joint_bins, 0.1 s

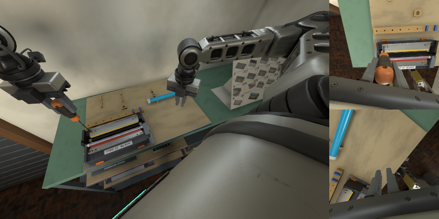R joints 104 79 -112 133 86 -82 113, 310 -293 149, 1 0 -100, -86 -50 -1, 13. L joints 103 23 -100 88 -78 85 -148, 475 72 221, 1 -1 -100, -52 -86 0, 33. Torso joints 471. Base. Head -38 51. Camera 99 -46 499, 50 -38 -78, -61 -79 0

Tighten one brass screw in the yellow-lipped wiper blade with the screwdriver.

128 128 128 128 128 128 128 30 130 128 128 129 129 129 142 1 128 128 128 128 128 128
